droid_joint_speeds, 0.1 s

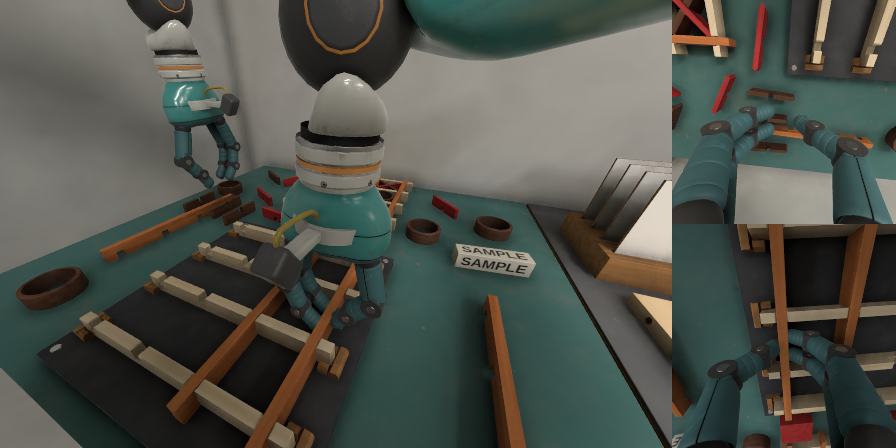R joints 91 26 -86 101 82 -74 19, 362 51 854, 1 6 -100, 24 97 6, 3, tips 0 -11 144, 12 9 146, -12 9 146. L joints 99 61 -102 75 106 -66 17, 570 299 920, 7 -1 -100, -97 24 -7, 20, tips 0 19 145, 12 -18 147, -12 -18 147. Torso joints 479. Base. Head 10 30. Camera 197 15 1058, 85 15 -50, 17 -99 0

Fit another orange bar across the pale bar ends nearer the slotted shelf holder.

[0.00, 0.00, 0.00, 0.00, 0.00, 0.00, 0.00, 1.00, 0.000, -0.091, 0.040, 0.000, 0.081, 0.030, 0.000, 0.081, 0.030, 0.00, 0.00, 0.00, 0.00, 0.00, 0.00, 0.00, 0.84, 0.000, 0.000, 0.000, 0.000, 0.000, 0.000, 0.000, 0.000, 0.000, 0.000, 0.000, 0.000, 0.00, 0.00, 0.00]
